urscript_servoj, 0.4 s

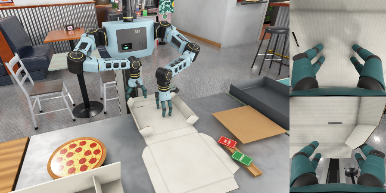R joints 77 31 -101 124 -109 82 7, 310 -54 43, 0 -1 -100, -3 -100 1, 93, tips 18 -54 131, 19 55 131, -19 54 131, -19 -54 132. L joints 66 22 -83 84 -112 85 60, 478 59 17, 0 0 -100, 100 -4 0, 70, tips 19 43 131, 19 -43 131, -19 -43 131, -19 43 131. Torso joints 689. Base. Camera 1296 -306 622, -83 26 -50, 32 95 -5
servoj([1.3363, 0.5427, -1.7563, 2.1606, -1.9106, 1.4390, 0.1208]) # right
rq_move(43) # right
set_thumb([0.018, -0.054, 0.131]) # right
set_index([0.019, 0.055, 0.131]) # right
set_middle([-0.019, 0.054, 0.131]) # right
set_ring([-0.019, -0.054, 0.132]) # right
servoj([1.1542, 0.3840, -1.4569, 1.4698, -1.9501, 1.4857, 1.0442]) # left
rq_move(96) # left
set_thumb([0.019, 0.043, 0.131]) # left
set_index([0.019, -0.043, 0.131]) # left
set_middle([-0.019, -0.043, 0.131]) # left
set_ring([-0.019, 0.043, 0.131]) # left
set_torso([0.689])
set_base([0.000, 0.000, 0.0000])

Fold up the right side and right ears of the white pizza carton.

servoj([1.3607, 0.4479, -1.7004, 2.0033, -1.8351, 1.4574, 0.0431]) # right
rq_move(45) # right
set_middle([-0.019, 0.055, 0.132]) # right
servoj([1.1369, 0.3820, -1.4693, 1.4557, -1.9644, 1.4611, 1.0388]) # left
rq_move(129) # left
set_thumb([0.018, 0.040, 0.132]) # left
set_index([0.019, -0.039, 0.132]) # left
set_middle([-0.019, -0.040, 0.132]) # left
set_ring([-0.019, 0.040, 0.132]) # left
set_torso([0.687])
set_base([0.000, 0.000, 0.0003])
